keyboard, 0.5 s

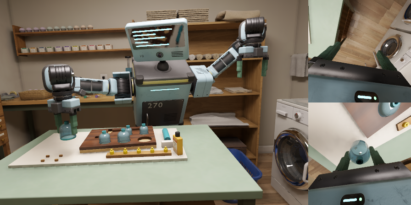R -339 233 721, 0 100 -1, 94 0 -34, 57. L 439 62 908, 0 100 0, 98 0 17, 110. Base. Camera 344, -1 19 98, 100 4 0

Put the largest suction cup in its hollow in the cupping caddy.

R> d109 r13 w25 q7 x6
